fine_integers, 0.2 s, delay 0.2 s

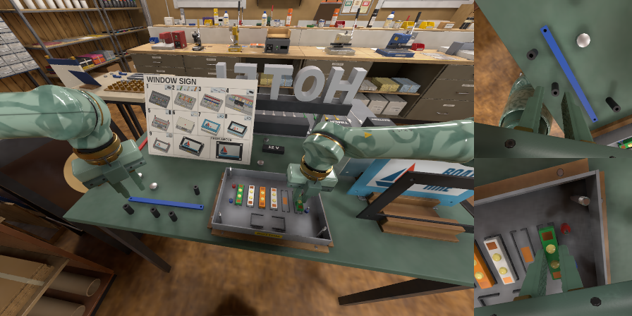R 441 -189 30, -1 0 -100, -14 -99 0, 17. L 414 263 114, 1 0 -100, 64 -77 0, 25. Base. Head 0 44. Camera 181 0 448, 72 0 -69, 0 -100 0
44146,-18880,2990,31325,-2216,-91,1667,41382,26312,11444,-29550,-10636,-136,2468,0,0,0,12,7680

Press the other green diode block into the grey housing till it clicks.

44154,-18697,1127,31332,-2212,-84,0,41402,26314,11431,-29549,-10636,-131,2468,-6,-12,-1,7,7682
